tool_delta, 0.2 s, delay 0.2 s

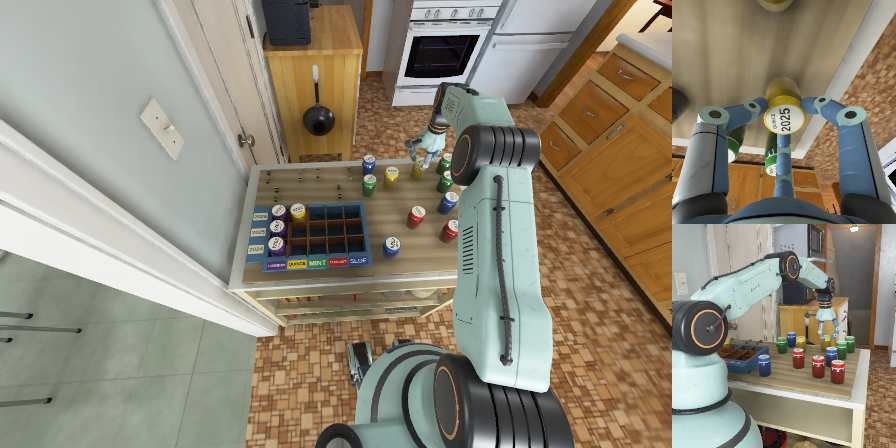R 325 595 649, 1 100 7, 19 -7 98, 41, tips 0 -28 146, 25 15 146, -25 14 146. Base. Head -4 58. Camera 683, 0 85 53, 100 0 0

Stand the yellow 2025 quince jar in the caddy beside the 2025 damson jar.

R515492421500500500485t500521490i473484486m526486486 B500500500 E500499
